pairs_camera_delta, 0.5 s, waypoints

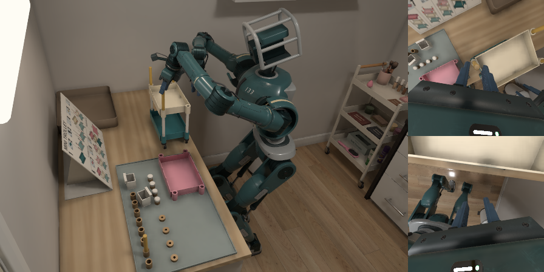R -40 -227 1635, -8 79 61, -65 -50 57, 34. L -177 -205 1399, -38 65 66, 33 -57 75, 28. Base. Camera 1049, 7 -79 -61

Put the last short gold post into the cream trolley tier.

R: position x=+0 y=+0 z=+0 | L: position x=-1 y=+54 z=-70 rotation rx=+0.6 ry=-7.3 rz=-5.7 | base forward=+0 left=+0 turn_left=+0.0
